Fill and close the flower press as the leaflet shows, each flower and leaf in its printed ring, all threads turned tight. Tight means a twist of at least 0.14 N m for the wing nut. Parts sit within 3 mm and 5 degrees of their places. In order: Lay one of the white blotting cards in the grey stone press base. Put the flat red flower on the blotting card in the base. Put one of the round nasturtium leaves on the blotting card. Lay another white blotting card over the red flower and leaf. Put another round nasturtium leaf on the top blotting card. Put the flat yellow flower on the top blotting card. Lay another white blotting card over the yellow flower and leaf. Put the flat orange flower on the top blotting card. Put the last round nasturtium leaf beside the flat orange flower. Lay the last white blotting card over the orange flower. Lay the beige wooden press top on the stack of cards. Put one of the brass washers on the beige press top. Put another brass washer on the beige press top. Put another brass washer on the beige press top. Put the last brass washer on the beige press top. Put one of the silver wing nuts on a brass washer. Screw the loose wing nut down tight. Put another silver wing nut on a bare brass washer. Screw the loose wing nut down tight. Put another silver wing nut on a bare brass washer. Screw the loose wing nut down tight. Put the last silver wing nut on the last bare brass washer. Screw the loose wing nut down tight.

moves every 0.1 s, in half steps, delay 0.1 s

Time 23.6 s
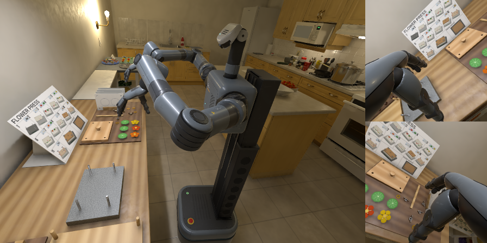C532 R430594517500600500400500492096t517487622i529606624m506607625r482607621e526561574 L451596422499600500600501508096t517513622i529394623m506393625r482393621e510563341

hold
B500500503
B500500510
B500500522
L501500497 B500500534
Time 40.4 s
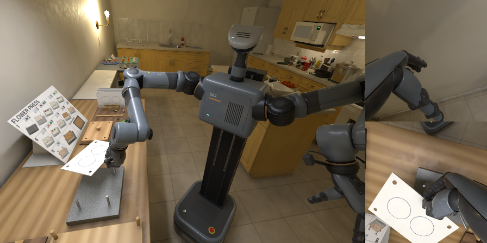C532 R428633381412542521544590502000t521555616i525568627m506566626r487540567e444571453 L610607312500600500458500591096t517513622i529394623m506393625r482393621e667538390

R525510442503448518500
R519516457502462514500e506506478
R511522476501476508500e505504485
R504516490502488504500 Le504504498
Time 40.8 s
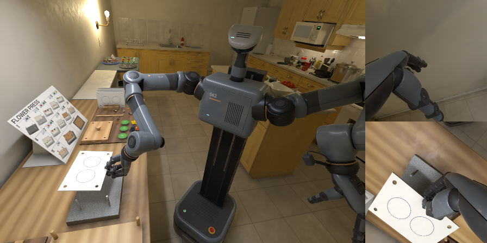C532 R432635369405532491530594517000t521555616i525568627m506566626r487540567e446573447 L610607312500600500458500591096t517513622i529394623m506393625r482393621e667538390

R501508497
hold
hold
R515510500500498494500
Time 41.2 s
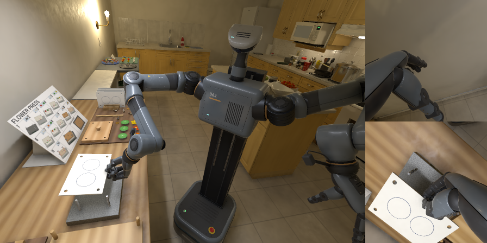C532 R432637368406531488528594518000t521555616i525568627m506566626r487540567e446573446 L610607312500600500458500591096t517513622i529394623m506393625r482393621e667539390

R527522497501496487500
R529528497501496487500
R521528498501498491500
R513526499
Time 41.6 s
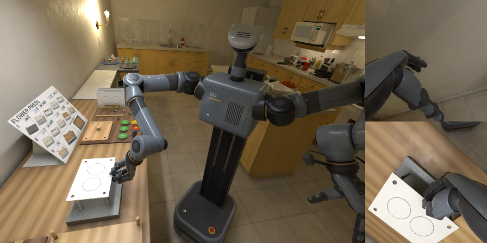C532 R437642368409538486535592519000t521555616i525568627m506566626r487540567e446575445 L610607312500600500458500591096t517513622i529394623m506393625r482393621e667539390

R504518500501500497500
R500510500
hold
hold
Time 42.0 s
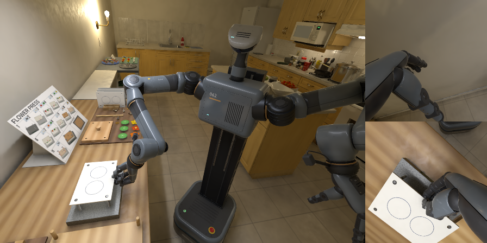C532 R438645368409540486537591520000t521555616i525568627m506566626r487540567e446577444 L610607312500600500458500591096t517513622i529394623m506393625r482393621e667539390

hold
R501514502
R499526503501500497500
R498528501502500490500
R497520499502500488500
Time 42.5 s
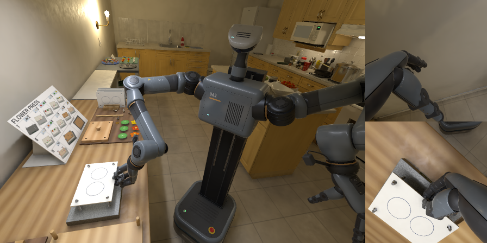C532 R438648368410540487537590520000t521555616i525568627m506566626r487540567e446578444 L610607312500600500458500591096t517513622i529394623m506393625r482393621e667539390

R497514499502500488500
R498508501502498488500
R498504501501500493500
R500502500501500497500
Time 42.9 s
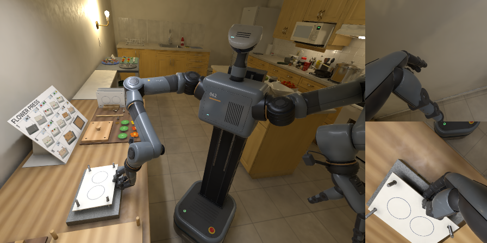C532 R438652368413548487545587522000t521555616i525568627m506566626r487540567e446579445 L610607312500600500458500591096t517513622i529394623m506393625r482393621e667539390

hold
hold
R500498500500500496500t500501499i499492498m500495498
R500498500501502491500t500501500i500497500m500498500
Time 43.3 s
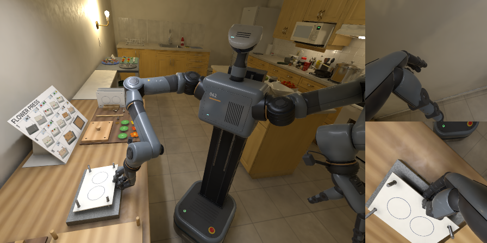C532 R438652368414550487546586522000t521555616i525568627m506566626r487540567e446579445 L610607312500600500458500591096t517513622i529394623m506393625r482393621e667539390

R498500501500502489500t500500499i500501500m500501500
R499500503499502487500t500500499i500502500m500502500
R499500503499502483500t500499500i500502500
R498502501500502480500t500498500i500502499m500502499
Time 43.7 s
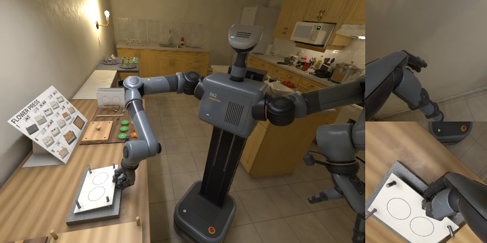C532 R438652368418556488553582522000t521553616i526570627m506567626r487540567e446578446 L610607312500600500458500591096t517513622i529394623m506393625r482393621e667539390

R498504501501502478500t499490503i500503499m500505499
R498504501501502476500t497483505i500499499m500503499
R496504502500502474500t497482505i500496499m500500499
R498506501499502472500t497486504m500496500
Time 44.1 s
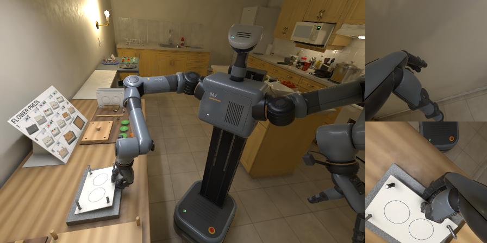C532 R438654368428569489566572521011t520544619i526572626m506571625r487540567e445578448 L610607312500600500458500591096t517513622i529394623m506393625r482393621e667539390

R498506501499504472500t498491502i500496499m500495500
R499506503501504471500t499495501
R501506502501502471500t500497501
R500508500500502474500
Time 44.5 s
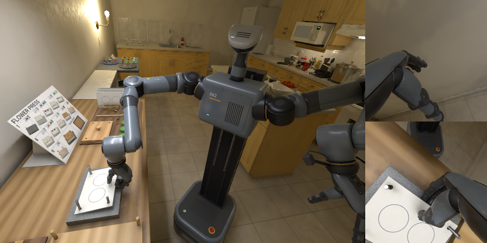C532 R438655368443582491580557519021t517530623i525567625m506567625r487540567e445579449 L610607312500600500458500591096t517513622i529394623m506393625r482393621e667539390

R501508502501502476500t500499500e501502497
R499506503500502480500
hold
R501502502
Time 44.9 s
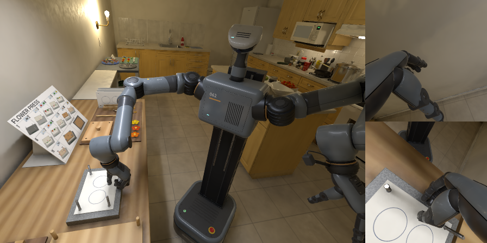C532 R438657369459591491589542518022t517528623i525567625m506566625r487540567e445580449 L610607312500600500458500591096t517513622i529394623m506393625r482393621e667539390

hold
hold
R500480500t500497500i500502500m500503499
R500460500t500491500i501508500m500508499
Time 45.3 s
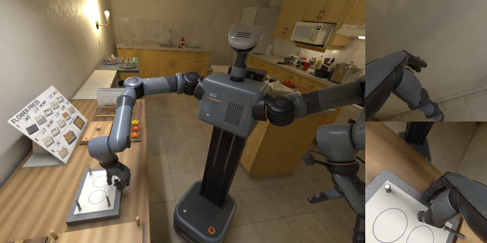C532 R439657369460591492589541518022t517528623i525567625m506566625r487540567e445580449 L610607312500600500458500591096t517513622i529394623m506393625r482393621e667539390

R500452500t500486500i501513500m500513500
R500460500t500484500i501516500m500516500
R500476500
Rm500506500
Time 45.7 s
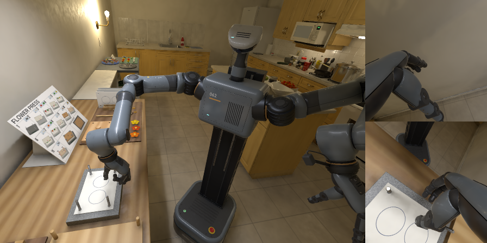C532 R439649369459591491589542518049t517514624i527580625m506580625r487540567e445577450 L610607312500600500458500591096t517513622i529394623m506393625r482393621e667539390

hold
Rt500499500
hold
Re500520500
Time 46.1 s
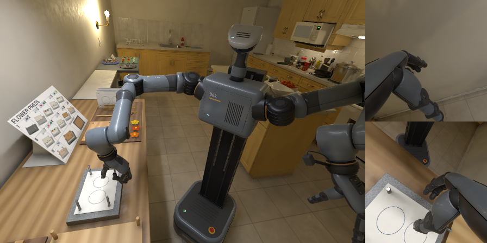C532 R439648369459591492589541518060t517508623i527585625m506585625r487540567e445577450 L610607312500600500458500591096t517513622i529394623m506393625r482393621e667539390

Re502550506
Re505564507
Re509564505
Re513568499
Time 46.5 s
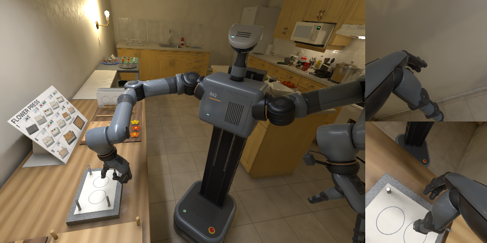C532 R439648369460591492589541518061t517508623i527585625m506585625r487540567e445585451 L610607312500600500458500591096t517513622i529394623m506393625r482393621e667539390

R502500499500500500500e518568497
R502500499e521566493
Re526566489
Re531566487
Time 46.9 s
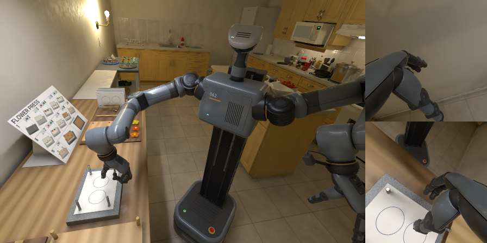C532 R439648369460591491589541518061t517508623i527585625m506585625r487540567e449599451 L610607312500600500458500591096t517513622i529394623m506393625r482393621e667539390

Re536564483
Re537556480
hold
hold
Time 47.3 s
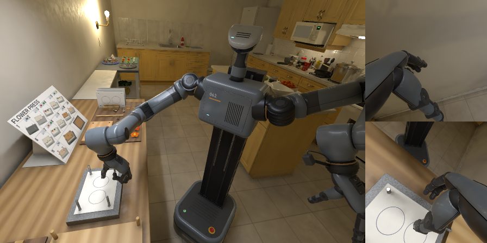C532 R439648369460591491590541518061t517508623i527585625m506585625r487540567e456613448 L610607312500600500458500591096t517513622i529394623m506393625r482393621e667539390

hold
R499472503500502500500e488482503
R495446509499506498500e474460511
R486440528500520496500e464450533
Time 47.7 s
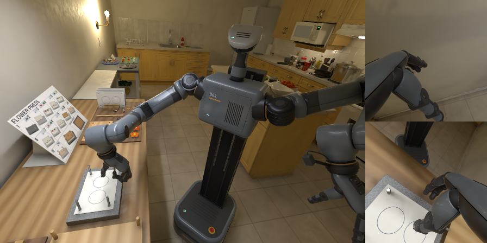C532 R438644369460591492590541517061t517508623i527585625m506585625r487540567e456612447 L610607312500600500458500591096t517513622i529394623m506393625r482393621e667539390

R475454549500536494500e463452557
R465474567499548492500e464450580
R460494575498554490500e470448595
R460506580497558488500e485466598
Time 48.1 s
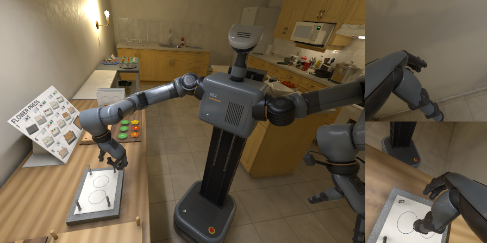C532 R433636380463593502592537491061t517508623i527585625m506585625r487540567e448602458 L610607312500600500458500591096t517513622i529394623m506393625r482393621e667539390

R462506581495558489500
R466506584495558489500
R468504585496558491500
R472504588496558491500e520482600
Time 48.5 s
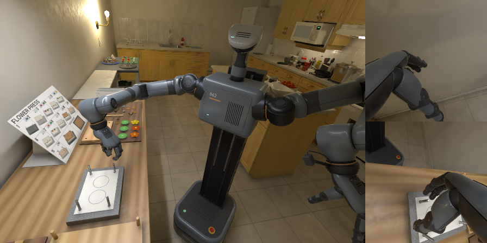C532 R426637398474596513582529451061t517508623i527585625m506585625r487540567e447596480 L610607312500600500458500591096t517513622i529394623m506393625r482393621e667539390

R477506590494556492500e530484602
R480506593492556492500e540478605
R486504595493558494500e547474602
R493506596493558494500e559490599
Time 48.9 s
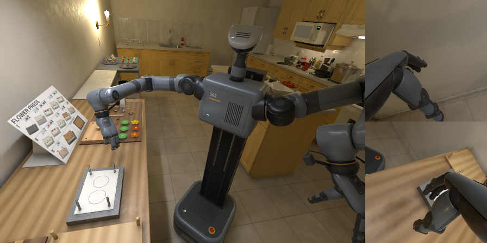C532 R421638418486598516556521420061t517508623i527585625m506585625r487540567e453592502 L610607312500600500458500591096t517513622i529394623m506393625r482393621e667539390

R496508599491556495500e571516592
R500506602492556497500e587536589
R501506606492558497500e597540581
R507508610493558499500
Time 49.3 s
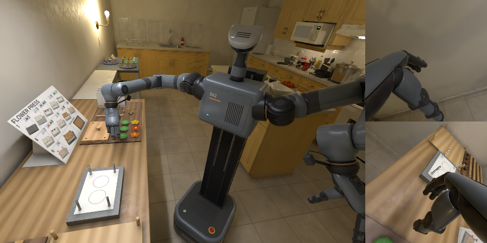C532 R421639438495599513518514403061t517508623i527585625m506585625r487540567e469594522 L610607312500600500458500591096t517513622i529394623m506393625r482393621e667539390

R512508610493558499500
R519506611492556501500
R521506613492556501500e630540536
R524506614492556501500e635568506
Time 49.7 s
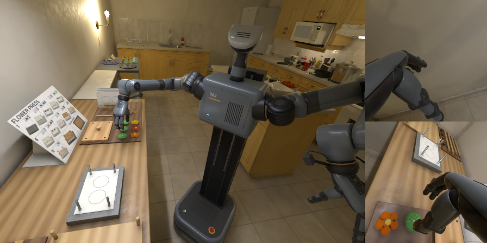C532 R424641462499600507476506403061t517508623i527585625m506585625r487540567e494602536 L610607312500600500458500591096t517513622i529394623m506393625r482393621e667539390

R526510608492556501500e629572487
R524528594494550502500e614564472
R520548578496540502500e592556461
R511556547497524499500e559538469
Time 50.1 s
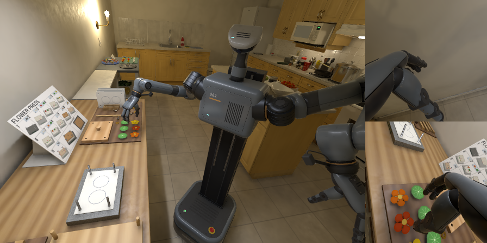C532 R429645484499600501440500420061t517508623i527585625m506585625r487540567e521616535 L610607312500600500458500591096t517513622i529394623m506393625r482393621e667539390

R505556517499510498500
R501536502
hold
hold
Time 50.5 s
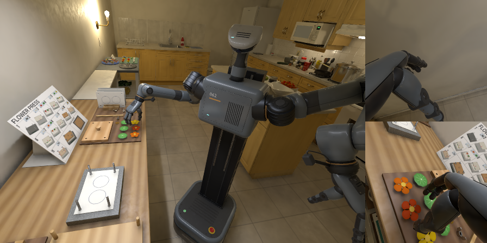C532 R430654488500600499434499425061t517508623i527585625m506585625r487540567e530621530 L609607312500600500458500591096t517513622i529394623m506393625r482393621e667539390

hold
R506514493
R512528486499498503500
R511534489
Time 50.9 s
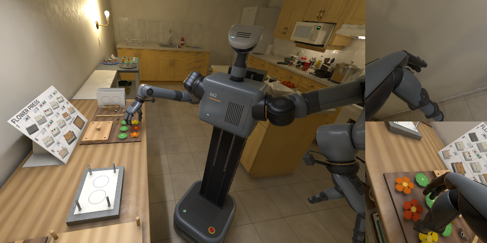C532 R431656487499600500434499425061t517508623i527585625m506585625r487540567e530621530 L610607312500600500458500591096t517513622i529394623m506393625r482393621e667539390

R508534492
R505530496
R502524499
R500514500
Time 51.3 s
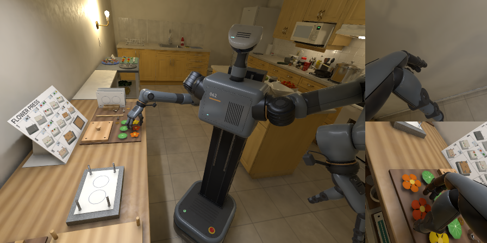C532 R433662486498600499435498424061t517508623i527585625m506585625r487540567e533623527 L610607312500600500458500591096t517513622i529394623m506393625r482393621e667539390

hold
R500500500
hold
Rt500504500i500497500m500497500
Rt500509500i499492500m500492500
Rt500502500i500499500m500499500
Rt500505500i500498500m500498500r500500498
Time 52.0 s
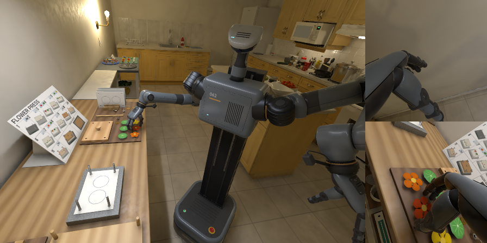C532 R433663486498600499435498424053t517512623i527582625m506582625r487540567e533624527 L610607312500600500458500591096t517513622i529394623m506393625r482393621e667539390

Rt500505500i500498500m500498500r500500497
Rr500500497
Rt500505500i500497500m500497500r500500497
Rr500500497
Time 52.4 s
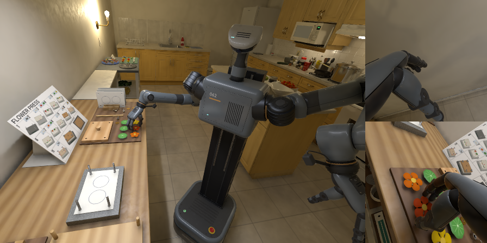C532 R433663486498600499435498424049t517515624i527580625m506580625r487540564e533624527 L610607312500600500458500591096t517513622i529394623m506393625r482393621e667539390

Rm500497499
Rt500505499r500501498
hold
hold
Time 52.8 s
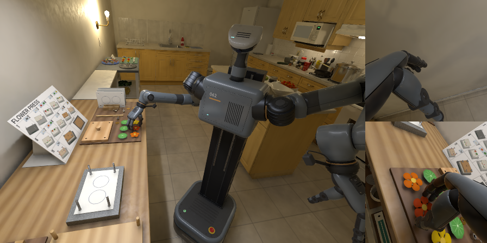C532 R433663486498600499435498424048t517515624i527580625m506580624r487540561e533624527 L610607312500600500458500591096t517513622i529394623m506393625r482393621e667539390

R499472498
R497442493
R491428467
R481432439
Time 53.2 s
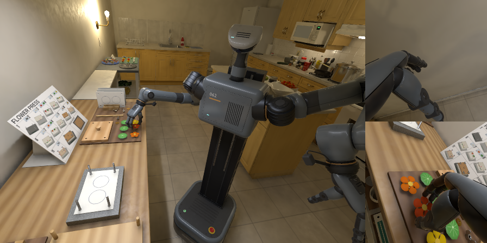C532 R432657485498600499435498424048t517516623i527580625m506580624r487541560e532622528 L610607312500600500458500591096t517513622i529394623m506393625r482393621e667539390

R472454408
R465478387
R463490375
R466492373
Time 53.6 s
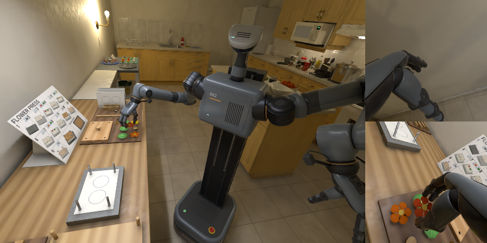C532 R427647467499600499435499424048t517516623i527580625m506580624r487541560e517624528 L610607312500600500458500591096t517513622i529394623m506393625r482393621e667539390

R470492372
R473492373
R476492371
R480492370
